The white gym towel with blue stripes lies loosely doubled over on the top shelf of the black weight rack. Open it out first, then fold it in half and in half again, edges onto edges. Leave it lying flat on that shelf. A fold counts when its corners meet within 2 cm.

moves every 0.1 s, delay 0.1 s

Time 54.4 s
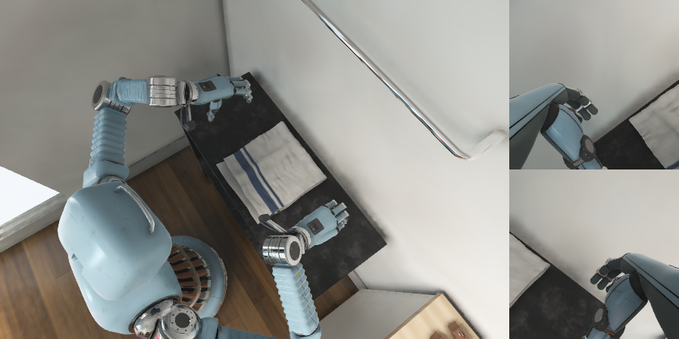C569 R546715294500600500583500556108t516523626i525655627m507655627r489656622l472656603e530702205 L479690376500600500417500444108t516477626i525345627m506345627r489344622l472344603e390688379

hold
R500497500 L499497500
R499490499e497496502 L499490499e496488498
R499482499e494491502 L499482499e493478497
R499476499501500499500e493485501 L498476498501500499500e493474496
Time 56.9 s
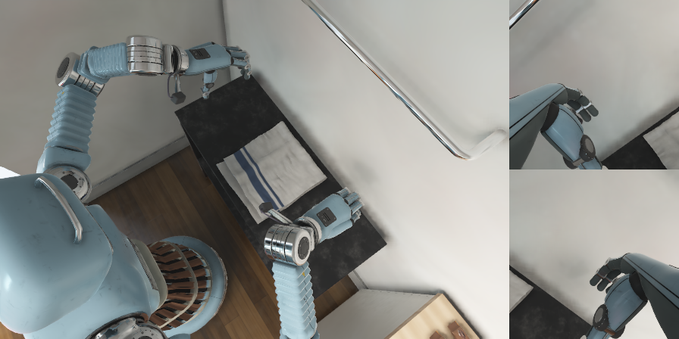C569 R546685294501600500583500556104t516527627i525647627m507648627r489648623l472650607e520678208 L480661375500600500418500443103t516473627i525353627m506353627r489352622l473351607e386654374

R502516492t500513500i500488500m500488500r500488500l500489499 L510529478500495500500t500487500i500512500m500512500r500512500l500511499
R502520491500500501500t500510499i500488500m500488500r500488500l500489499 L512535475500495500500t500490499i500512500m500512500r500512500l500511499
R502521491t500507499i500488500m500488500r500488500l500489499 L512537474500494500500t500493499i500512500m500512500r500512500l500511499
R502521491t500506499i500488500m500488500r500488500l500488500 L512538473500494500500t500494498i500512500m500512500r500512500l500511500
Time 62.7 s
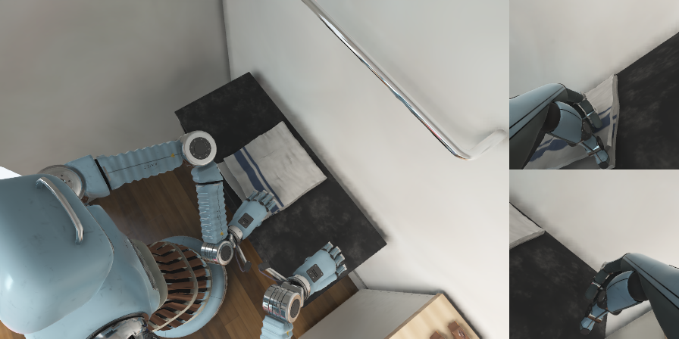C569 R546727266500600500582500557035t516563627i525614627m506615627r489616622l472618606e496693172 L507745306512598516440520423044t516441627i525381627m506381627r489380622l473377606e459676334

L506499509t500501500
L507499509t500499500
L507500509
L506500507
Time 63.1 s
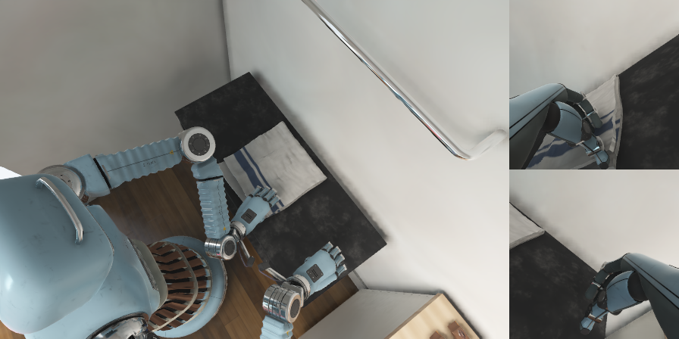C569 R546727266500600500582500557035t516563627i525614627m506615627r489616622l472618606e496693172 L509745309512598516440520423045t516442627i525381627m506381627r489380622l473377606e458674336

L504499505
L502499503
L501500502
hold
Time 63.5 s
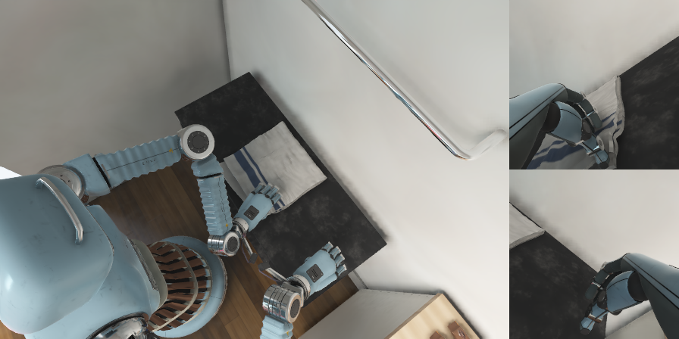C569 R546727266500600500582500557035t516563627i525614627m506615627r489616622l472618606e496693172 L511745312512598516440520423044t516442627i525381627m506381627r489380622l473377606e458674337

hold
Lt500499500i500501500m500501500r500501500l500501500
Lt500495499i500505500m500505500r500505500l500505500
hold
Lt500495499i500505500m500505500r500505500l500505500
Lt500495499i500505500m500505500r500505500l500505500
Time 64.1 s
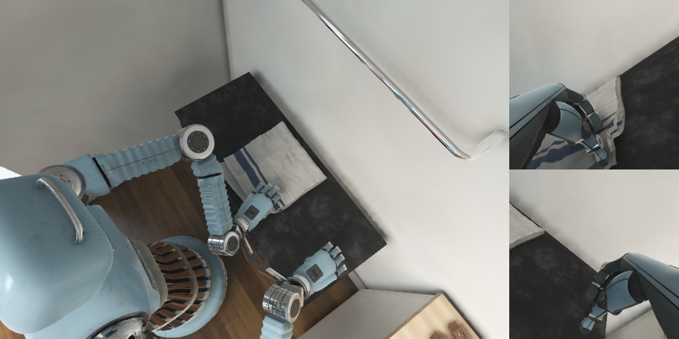C569 R546727266500600500582500557035t516563627i525614627m506615627r489616622l472618606e496693172 L511745312512598516440520423036t516437627i525385627m506385627r489384622l473381606e458674337

Lt500495501i500505500m500505500r500505500l500505500
Lt500495500i500505500m500505500r500505500l500505500
Lt500495500i500505500m500505500r500505500l500505500
Lt500495499i500505500m500505500r500505500l500505500
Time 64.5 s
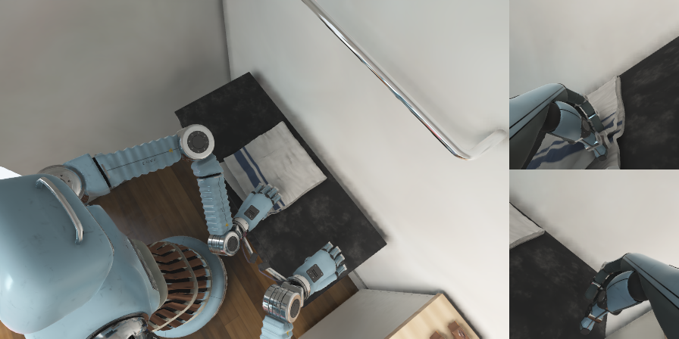C569 R546727266500600500582500557035t516563627i525614627m506615627r489616622l472618606e496693172 L511745312512598516440520423024t516431627i525391627m506390627r489389622l472387606e458674337

Li500505500m500505500r500505500l500505500
Li500505500m500505500r500505500l500505500
Li500505500m500505500r500505500l500505500
Li500505500m500505500r500505500l500505500
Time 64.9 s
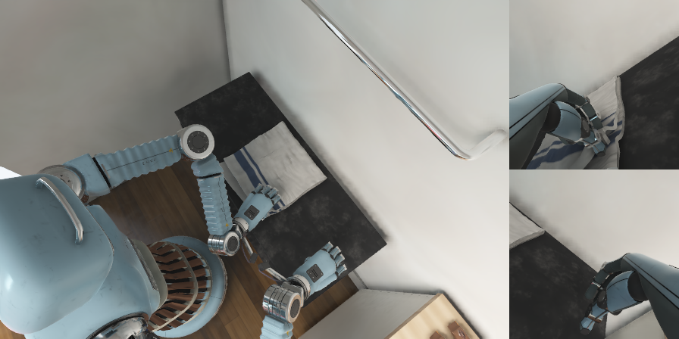C569 R546727266500600500582500557035t516563627i525614627m506615627r489616622l472618606e496693172 L511745312512598516440520423012t517425627i525397627m506396627r489395622l472393606e458674337

Lt499496500i500505500m500505500r500505500l500505500
Li500505500m500505500r500505500l500505500
Lt500496500i500505500m500505500r500505500l500505500
Lt500502500i500505500m500505500r500505500l500505500
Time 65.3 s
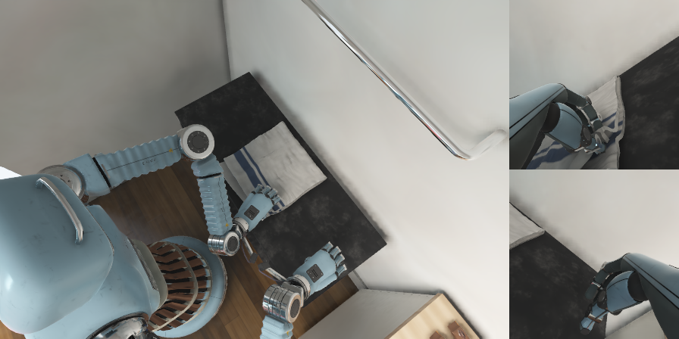C569 R546727266500600500582500557035t516563627i525614627m506615627r489616622l472618606e496693172 L511745312512598516440520423004t516423627i525403628m506402627r489402622l472399606e458674337

Lt500497499i500506499m500505499r500505500l500505500
Li500506499m500506499r500505500l500505500
Lt500505501i500502499m500500499
Lt501493497i498509498m500508499
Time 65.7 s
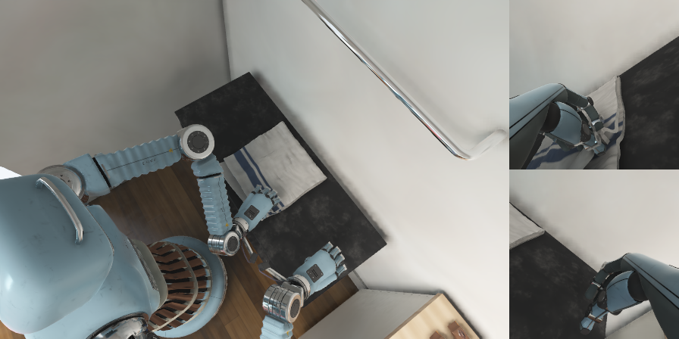C569 R546727266500600500582500557035t516563627i525614627m506615627r489616622l472618606e496693172 L511745312512598516440520423002t516424627i526407628m506405628r489408622l472405606e458674337

Lt502484493i496512496m499510497
Lt502477490i496514495m499510497
hold
Lt502481493
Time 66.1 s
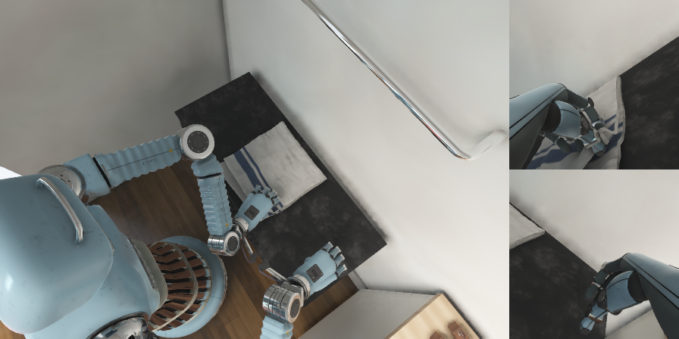C569 R546727266500600500582500557035t516563627i525614627m506615627r489616622l472618606e496693172 L511745312512598516440520423000t516425626i525409627m506409628r489410622l472407606e458674337

Li494512495
hold
Lm500509497
Li498514495
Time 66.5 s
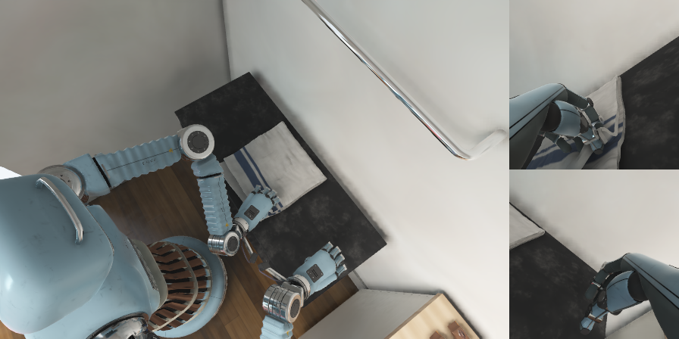C569 R546727266500600500582500557035t516563627i525614627m506615627r489616622l472618606e496693172 L511745312512598516440520423000t515423624i523408628m506409628r489410622l472407606e458674337

Li500515494
hold
hold
Li495512494
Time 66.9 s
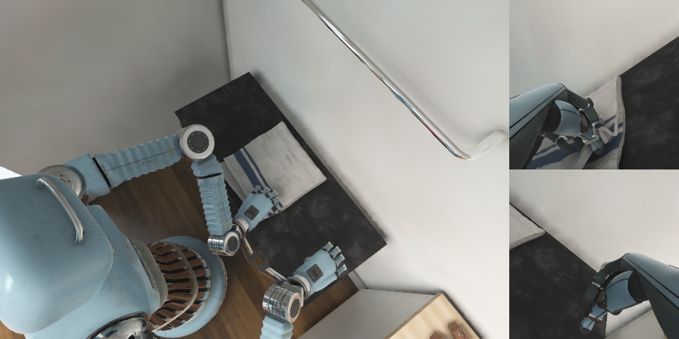C569 R546727266500600500582500557035t516563627i525614627m506615627r489616622l472618606e496693172 L511745312512598516440520423000t516423624i527409628m508408628r489410622l472407606e458674337

Li494511495
hold
hold
hold
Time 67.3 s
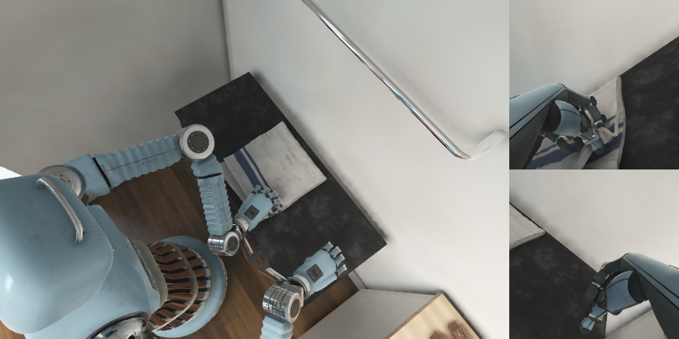C569 R546727266500600500582500557035t516563627i525614627m506615627r489616622l472618606e496693172 L511745312512598516440520423000t516423624i527410628m508408628r489410622l472407606e458674337

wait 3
L500496502
L500491504
L501485507
L502480509
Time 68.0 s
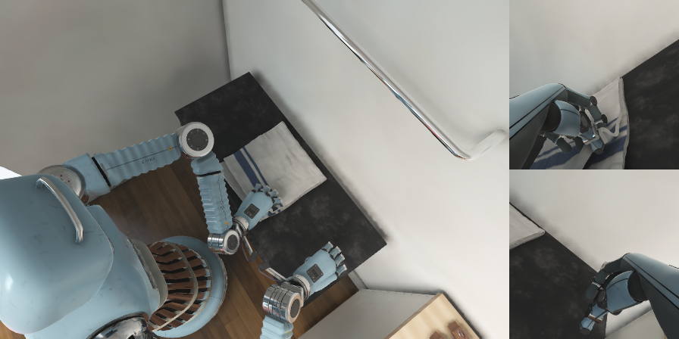C569 R546727266500600500582500557035t516563627i525614627m506615627r489616622l472618606e496693172 L511742313512598516439520423000t516423624i528410628m508408628r489410622l472407606e458672338

L501480509e499483509
L501483508
L501488505
L501493503
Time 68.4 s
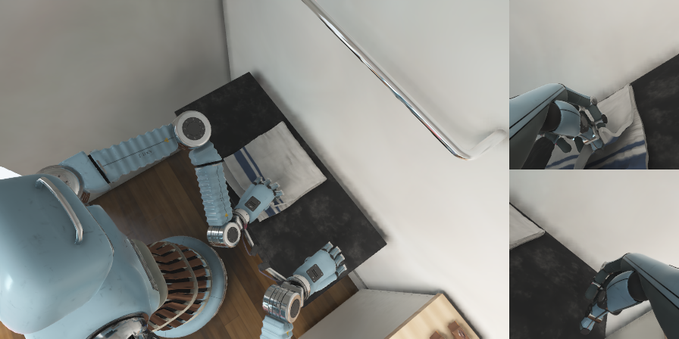C569 R546727266500600500582500557035t516563627i525614627m506615627r489616622l472618606e496693172 L512734317512598516440520423000t516423624i528410628m508408628r489410622l472407606e457666342

hold
hold
hold
R498500504500501500500 L496497506499502500500
R495501509 L493494514499505501500
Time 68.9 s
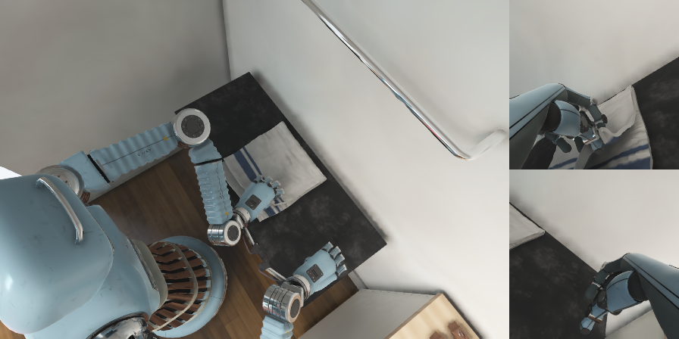C569 R546727266500600500582500557035t516563627i525614627m506615627r489616622l472618606e496693172 L512733317512598516440520423000t516423624i528410628m508408628r489410622l472407606e456665343

R491502518500503500500 L488490525498510501500e477476532
R488504523500504500500 L484486533498514502500e464467542
R486504527500505500500 L481483539498515502500e452463545
R485504529499505499500 L480483541498516502500e443462541
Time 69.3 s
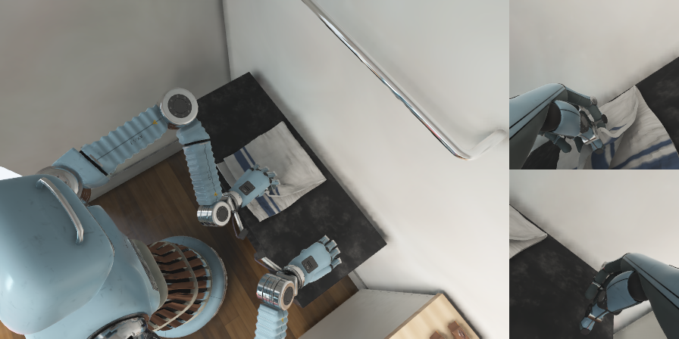C569 R543728273499600501585500553035t516563627i525615627m506615627r489616622l472618606e497698179 L508729327512599512429517432000t516423624i528410628m508408628r489410622l472407606e446656356

R482505531499505499500 L480483541498516503500e435463536
R479505532500506500500 L480482540498516503500e432464527
R473506533500507500500 L482483534498514502500e437470518
R467506533500507500500 L486485527498511502500e448477509
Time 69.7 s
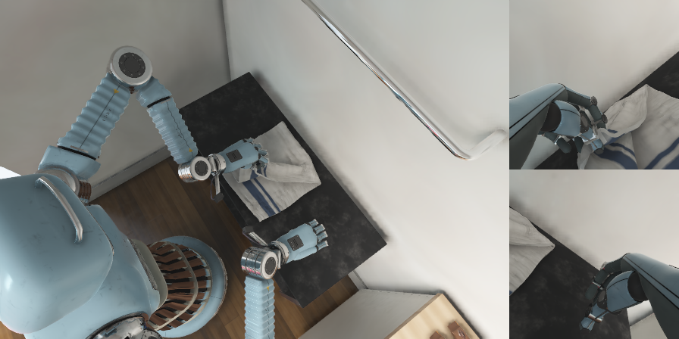C569 R535730286500600500589500546035t516563627i525615627m506615627r489616622l472618606e498707196 L498722344511599506414512451000t516423624i528410628m508408628r489410622l472407606e419640370

R463507530500508500500 L492489517499507502500e469486503
R463506526500507500500 L497492508e486490501
R468506521500506500500 L499496502500501500500
R474504516500505500500 L500496500
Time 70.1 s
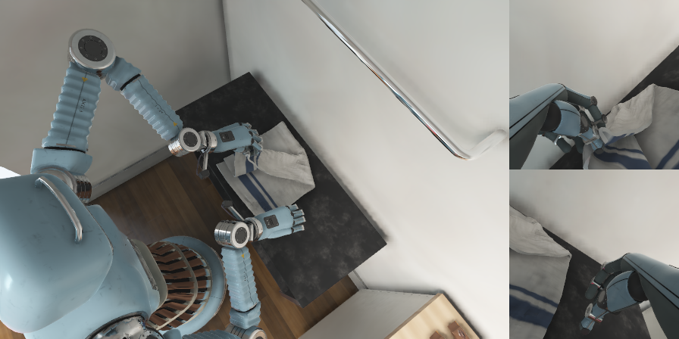C569 R519733299500600500594500535035t516563627i525615627m506615627r489616622l472618606e493715215 L494717352509600503409510461000t516423624i528410628m508408628r489410622l472407606e404633373

R481503511500503501500
R489501506
R495501502
R499500501500500500500 L500499500
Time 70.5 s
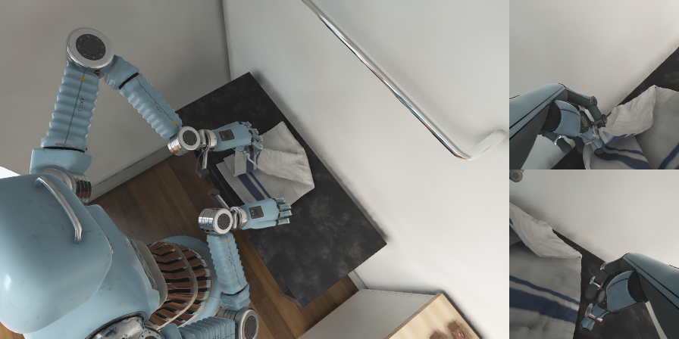C569 R511734304500600500595500530035t516563627i525615627m506615627r489616622l472618606e488718224 L494716352509600503408510461000t516423624i528410628m508408628r489410622l472407606e403632373

R500500500
hold
hold
hold
hold
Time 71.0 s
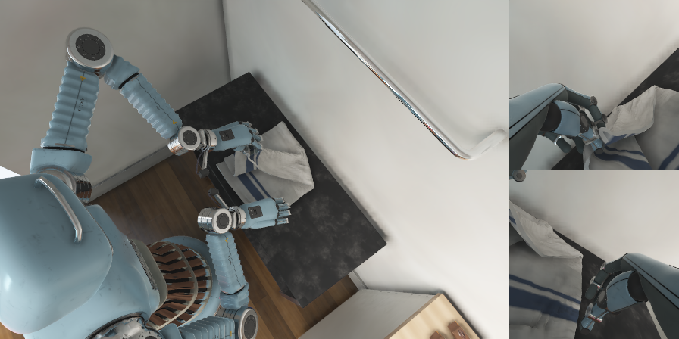C569 R510734305500600500595500530035t516563627i525615627m506615627r489616622l472618606e488718224 L494716352509600504409510461000t516423624i528410628m508408628r489410622l472407606e403632372

R499502500 L500500499
R497505499
R494510499
R493515498e497503496
R494517498
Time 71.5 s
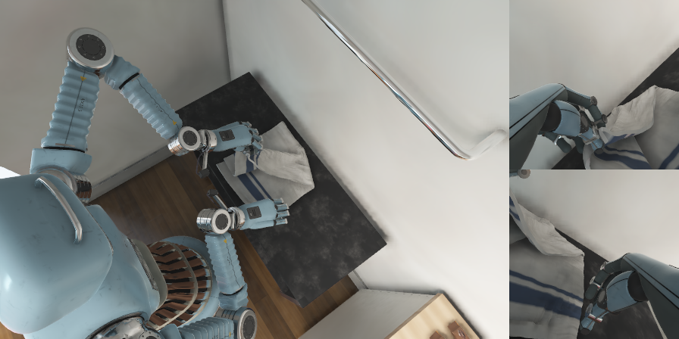C569 R509737305500600500595500530035t516563627i525615627m506615627r489616622l472618606e487719223 L494716352509600504409510461000t516423624i528410628m508408628r489410622l472407606e404632372

R496517499
R497515499
R499513500
R500509499
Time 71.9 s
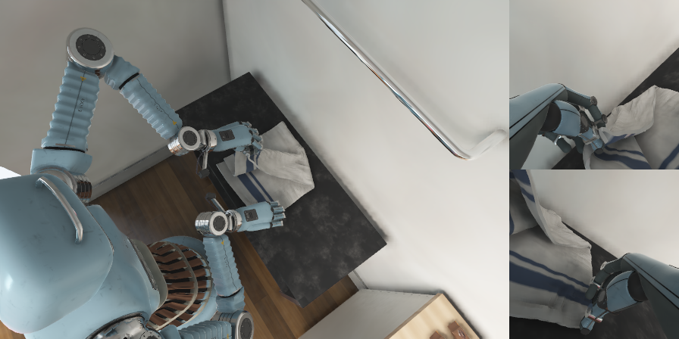C569 R507744304500600500595500530035t516563627i525615627m506615627r489616622l472618606e485720221 L494716352509600504409510461000t516423624i528410628m508408628r489410622l472407606e403632373

R500504500
R500502500
hold
hold
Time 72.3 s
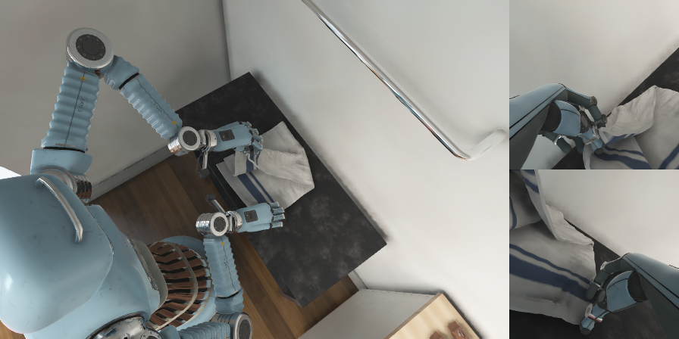C569 R507747304500600500595500530035t516563627i525615627m506615627r489616622l472618606e484721220 L494716352509600504409510461000t516423624i528410628m508408628r489410622l472407606e404632373

Rt500503499i500495500m500495500r500495500l500495500
hold
Rt500503499i500495500m500495500r500495500l500495500
Rt500504501i500495500m500495500r500495500l500495500
Rt500505500i500495500m500495500r500495500l500495500
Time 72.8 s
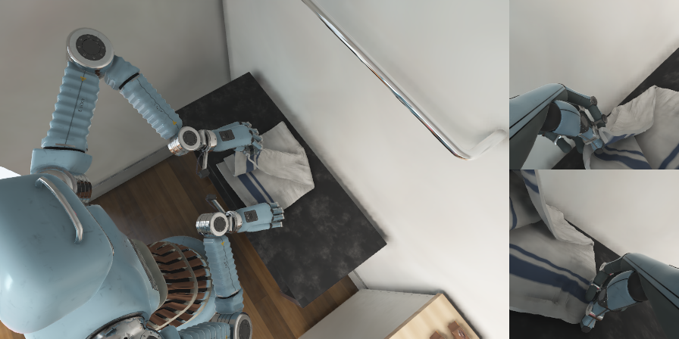C569 R507747304500600500595500530029t516566627i525610627m506611627r489612622l472614606e484721220 L494716352509600504409510461000t516423624i528410628m508408628r489410622l472407606e404632373

Rt500505500i500495500m500495500r500495500l500495500
Rt500505499i500495500m500495500r500495500l500495500
Ri500495500m500495500r500495500l500495500
Ri500495500m500495500r500495500l500495500
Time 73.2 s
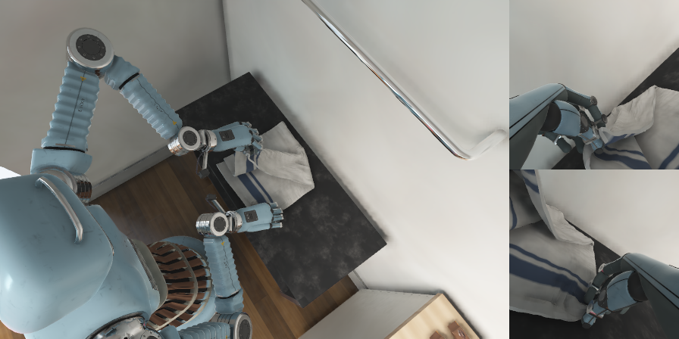C569 R507747304500600500595500530016t516572627i525604627m506604627r489605622l472607606e484721220 L494716352509600504409510461000t516423624i528410628m508408628r489410622l472407606e404632373

Ri500495500m500495500r500495500l500495500
Rt500501500i500495500m500495500r500495500l500495500
Rt500505500i500495500m500495500r500495500l500495500
Ri500495500m500495500r500495500l500495500
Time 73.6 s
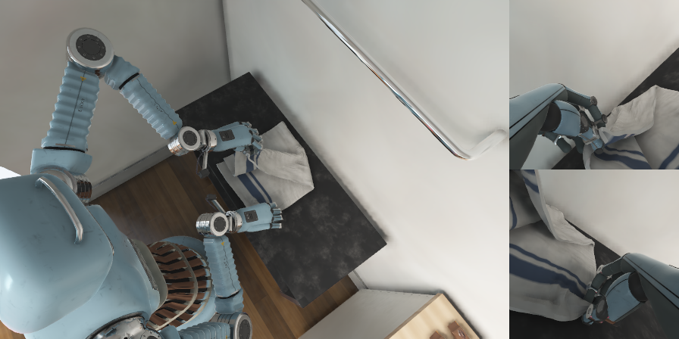C569 R507747304500600500595500530008t517574626i525598627m506598627r489599623l472601606e484721220 L494716352509600504409510461000t516423624i528410628m508408628r489410622l472407606e404632373

Rt500503499i500495500m500495500r500495500l500495500
Rt500498499i500497500m500495500r500495500l500495500
Rt500499499i499500500m500495500r500496500
Rt500508498i499497499m500499499
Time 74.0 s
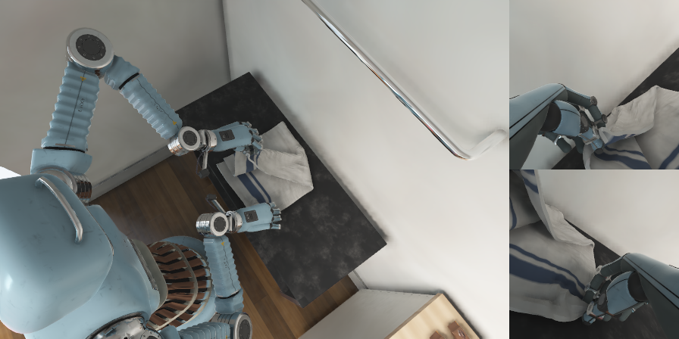C569 R507747304500600500595500530003t516575627i526595628m507594628r489593622l472595606e484721220 L494716352509600504409510461000t516423624i528410628m508408628r489410622l472407606e404632373

Rt501517495i498492497m500498498
Rt502523492i498488496m499496497
Rt502522491i497487495m499493497
hold
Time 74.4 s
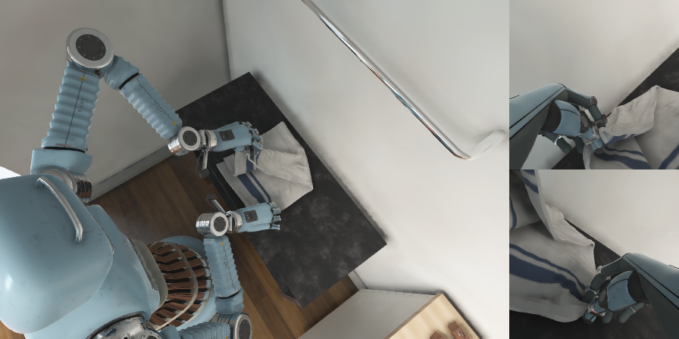C569 R507747304500600500595500530000t516578626i525595627m507595627r489590622l472593606e484721220 L494716352509600504409510461000t516423624i528410628m508408628r489410622l472407606e404632373

Rm500493498
hold
Ri498487496
hold
hold
